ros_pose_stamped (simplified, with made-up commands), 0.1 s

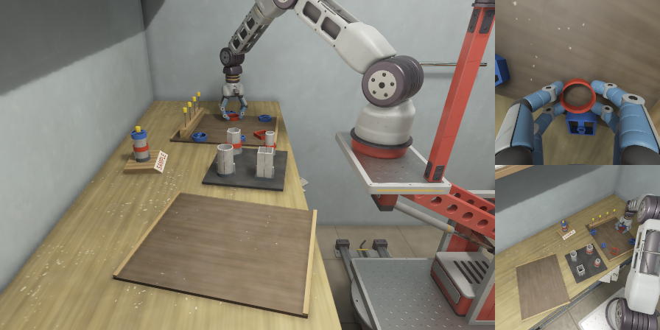R 725 -476 26, 0 0 -100, 96 26 0, 39, tips 18 -27 146, 18 28 146, -18 28 146, -18 -27 146. Base. Camera 672 915 531, -1 -88 -48, -100 0 1
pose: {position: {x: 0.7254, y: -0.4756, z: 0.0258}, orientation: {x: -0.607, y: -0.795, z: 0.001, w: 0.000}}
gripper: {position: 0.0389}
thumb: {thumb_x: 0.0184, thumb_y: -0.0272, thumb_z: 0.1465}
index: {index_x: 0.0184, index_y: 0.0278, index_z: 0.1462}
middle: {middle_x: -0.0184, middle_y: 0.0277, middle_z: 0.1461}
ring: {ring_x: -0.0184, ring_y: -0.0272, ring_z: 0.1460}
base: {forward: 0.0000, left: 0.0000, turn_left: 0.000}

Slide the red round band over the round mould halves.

pose: {position: {x: 0.7254, y: -0.4741, z: 0.0318}, orientation: {x: -0.607, y: -0.795, z: 0.001, w: 0.000}}
gripper: {position: 0.0239}
thumb: {thumb_x: 0.0183, thumb_y: -0.0162, thumb_z: 0.1436}
index: {index_x: 0.0184, index_y: 0.0120, index_z: 0.1423}
middle: {middle_x: -0.0184, middle_y: 0.0129, middle_z: 0.1424}
ring: {ring_x: -0.0184, ring_y: -0.0128, ring_z: 0.1423}
base: {forward: 0.0000, left: -0.0002, turn_left: 0.000}
